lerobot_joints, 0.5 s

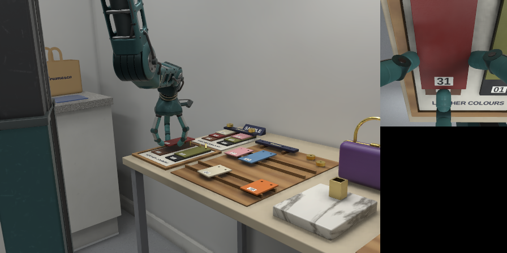R joints -59 10 74 21 -51 148, 264 367 839, -4 -2 -100, -12 -99 3, 54, tips 0 -38 153, 34 19 152, -25 14 150. Torso joints 825. Base. Camera 4 -830 1193, 26 93 -24, 96 -28 -4
{"j1.pos": -58.5, "j2.pos": 10.4, "j3.pos": 74.3, "j4.pos": 21.3, "j5.pos": -51.3, "j6.pos": 148.1, "grip.pos": 36, "thumb_x.pos": 0.0, "thumb_y.pos": -38.2, "thumb_z.pos": 152.5, "index_x.pos": 33.6, "index_y.pos": 19.4, "index_z.pos": 152.4, "middle_x.pos": -24.9, "middle_y.pos": 14.4, "middle_z.pos": 150.2, "t1.pos": 824.9, "forward.pos": 0.0, "left.pos": 0.0, "turn_left.pos": 0.0}

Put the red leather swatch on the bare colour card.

{"j1.pos": -57.7, "j2.pos": 12.3, "j3.pos": 68.2, "j4.pos": 24.0, "j5.pos": -49.0, "j6.pos": 145.9, "grip.pos": 27, "thumb_x.pos": 0.0, "thumb_y.pos": -36.1, "thumb_z.pos": 152.5, "index_x.pos": 31.8, "index_y.pos": 17.5, "index_z.pos": 152.6, "middle_x.pos": -24.2, "middle_y.pos": 13.6, "middle_z.pos": 149.8, "t1.pos": 824.9, "forward.pos": 0.1, "left.pos": 0.0, "turn_left.pos": 0.0}
